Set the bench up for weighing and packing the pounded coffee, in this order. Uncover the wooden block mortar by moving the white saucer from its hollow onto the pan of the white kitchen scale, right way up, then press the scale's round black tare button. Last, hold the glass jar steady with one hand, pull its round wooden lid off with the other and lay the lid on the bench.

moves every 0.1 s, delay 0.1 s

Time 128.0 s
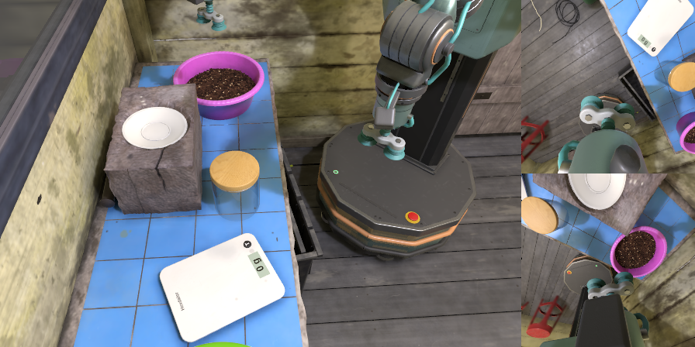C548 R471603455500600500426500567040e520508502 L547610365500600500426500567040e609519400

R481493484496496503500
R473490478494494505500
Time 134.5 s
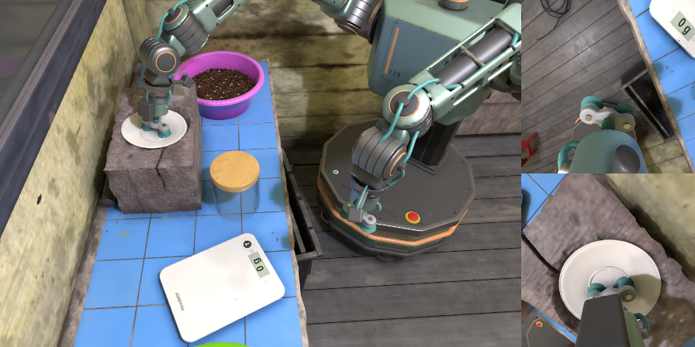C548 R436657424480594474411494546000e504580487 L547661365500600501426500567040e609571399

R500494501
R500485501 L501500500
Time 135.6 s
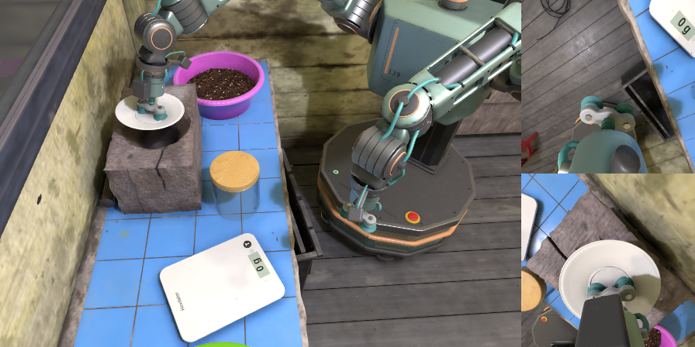C548 R436645425480594473411494546000e507576489 L547661365500600500426500567040e609570399

R506499491499500501500
R512500481
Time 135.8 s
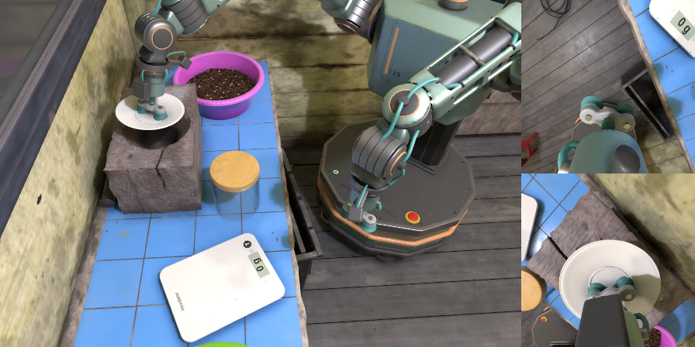C548 R436644424480594473411494546000e507576489 L547661365500600500426500567040e609570399

R519500470498501500500
R525499462498501500500
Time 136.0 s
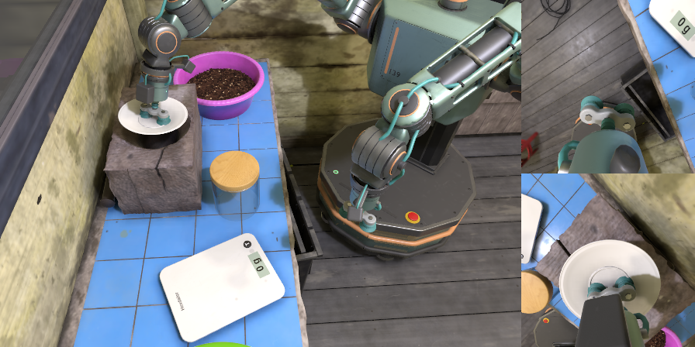C548 R439645420479594473412494547000e508576487 L547661365500600500426500567040e609570400

R529499457498501500500
R531500454498501500500
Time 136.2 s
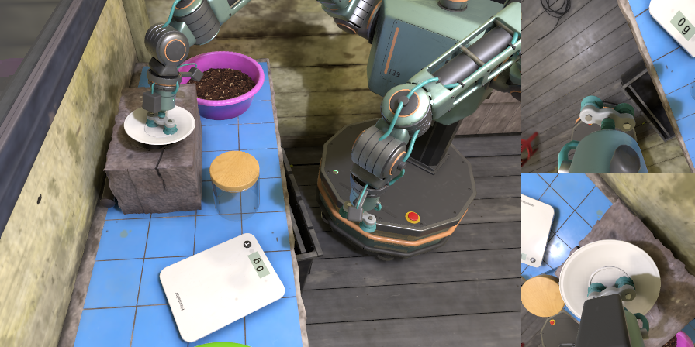C548 R445644411479594472412495548000e510577483 L547661365500600500426500567040e609570400

R531500453498501500500
R531500453499501500500
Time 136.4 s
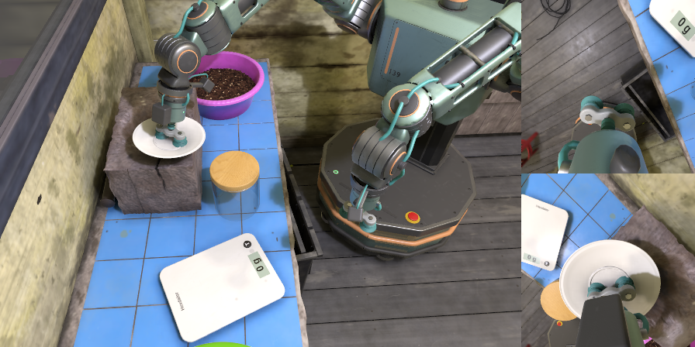C548 R453645399479594472413496549000e515579474 L547661365500600500426500567040e609570400

R531499453499502500500
R531501452498502500500 L500500500
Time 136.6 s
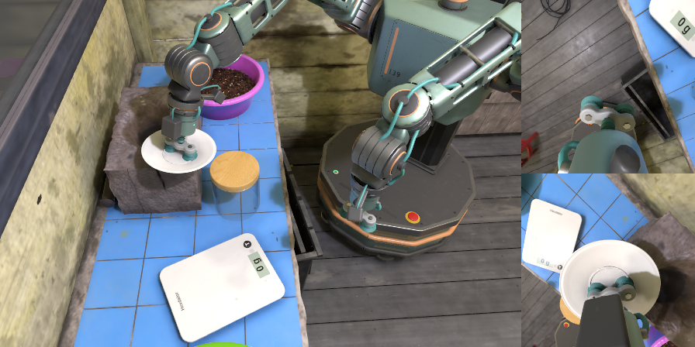C548 R458645392479594472414496550000e517581471 L547661365500600500426500567040e609570400

R530505453
R529511455498501500500
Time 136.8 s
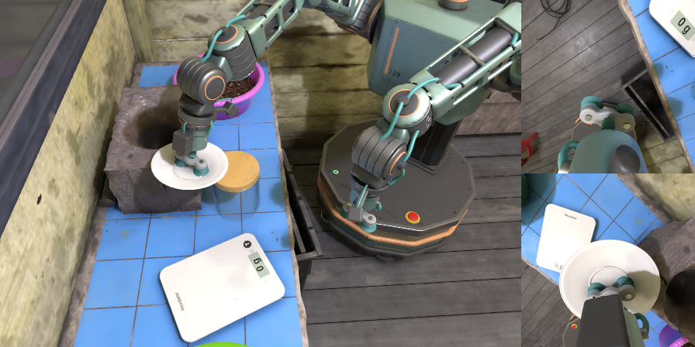C548 R464645381479594472415497552000e520586464 L547661365500600500426500567040e609570400

R527519458498502500500
R524526463498502500500
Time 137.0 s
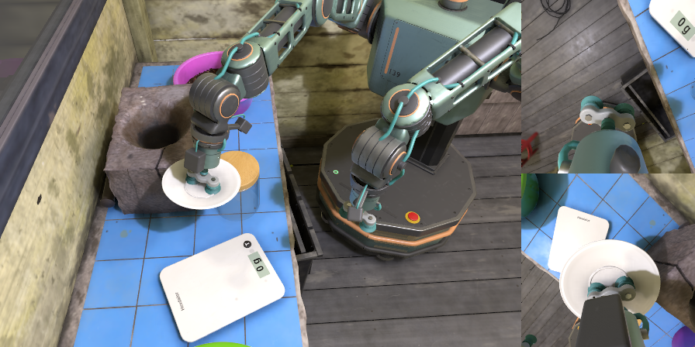C548 R470648372479594472415497553000e524592457 L547661365500600500426500567040e609570400

R520533469498502500500
R515537476498502500500
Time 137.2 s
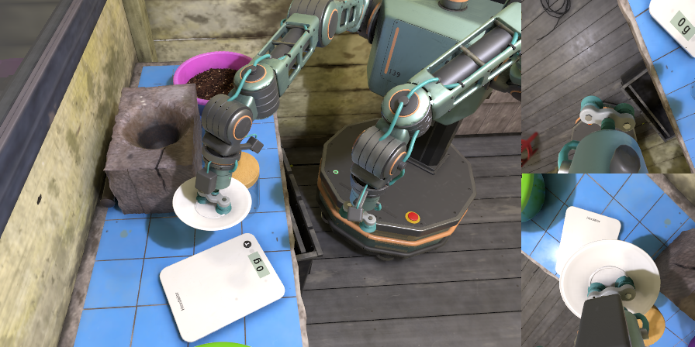C548 R477656363479594472417498555000e528606449 L547661365500600500426500567040e609570400

R509540483498502500500
R506542489498501500500
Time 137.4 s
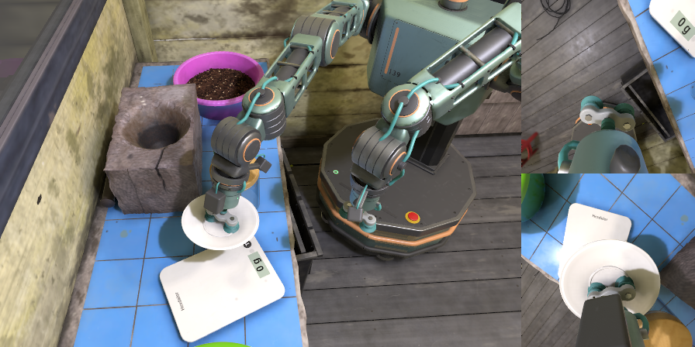C548 R479664359479594471418499557000e529614446 L547661365500600500426500567040e609570400

R504541493498501500500
R501536496498501501500
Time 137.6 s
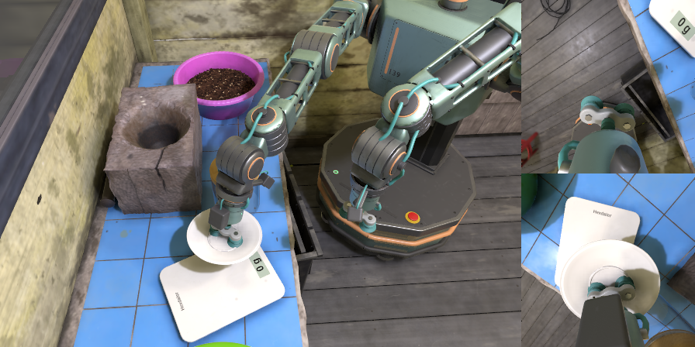C548 R480672358479593471418500557000e529617445 L547661365500600500426500567040e609570400

R500527498
R499519499
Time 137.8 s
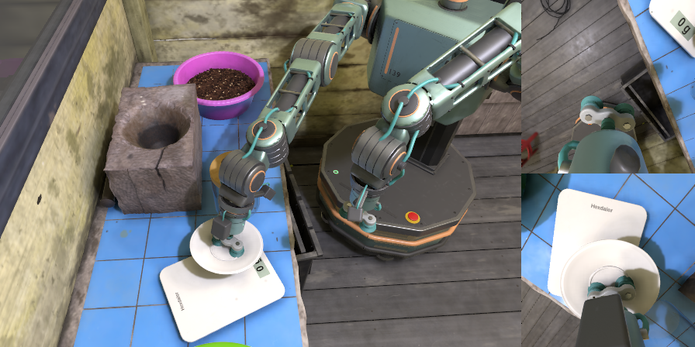C548 R480680358479593470419500558000e529623444 L547661365500600500426500567040e609570400

R499514500
R500512500
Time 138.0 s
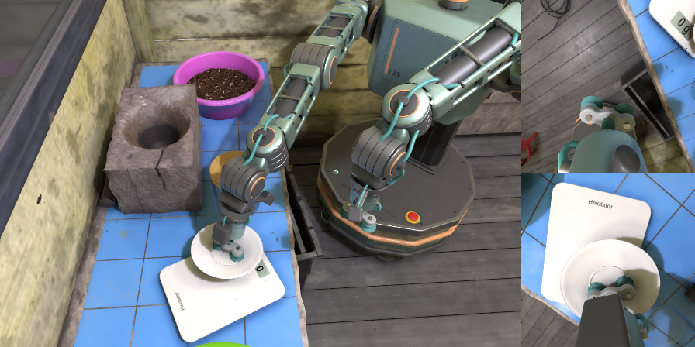C548 R480683358479593470419500558000e529625444 L547661365500600500426500567040e609570399

R500507500
hold
